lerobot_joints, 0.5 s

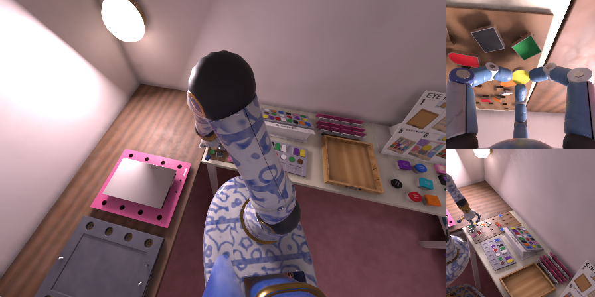R joints -46 28 -17 132 -37 11 22, 424 152 31, 31 -10 -95, 67 73 15, 22, tips 0 -22 132, 19 11 132, -12 6 131. Torso joints 474. Base. Camera 5 146 720, 49 -4 -87, -9 -100 0
{"j1.pos": -46.4, "j2.pos": 28.0, "j3.pos": -16.7, "j4.pos": 131.9, "j5.pos": -37.0, "j6.pos": 10.9, "j7.pos": 22.1, "grip.pos": 16, "thumb_x.pos": 0.0, "thumb_y.pos": -21.8, "thumb_z.pos": 132.1, "index_x.pos": 19.0, "index_y.pos": 11.0, "index_z.pos": 131.9, "middle_x.pos": -11.7, "middle_y.pos": 6.4, "middle_z.pos": 131.3, "t1.pos": 473.8, "forward.pos": 0.0, "left.pos": 0.0, "turn_left.pos": 0.0}

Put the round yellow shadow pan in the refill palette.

{"j1.pos": -19.3, "j2.pos": 21.9, "j3.pos": -2.7, "j4.pos": 136.4, "j5.pos": -26.4, "j6.pos": 13.0, "j7.pos": 8.3, "grip.pos": 5, "thumb_x.pos": 0.0, "thumb_y.pos": -18.8, "thumb_z.pos": 130.4, "index_x.pos": 15.0, "index_y.pos": 8.1, "index_z.pos": 129.2, "middle_x.pos": -9.3, "middle_y.pos": 4.8, "middle_z.pos": 129.8, "t1.pos": 473.8, "forward.pos": 0.1, "left.pos": -0.1, "turn_left.pos": 0.0}
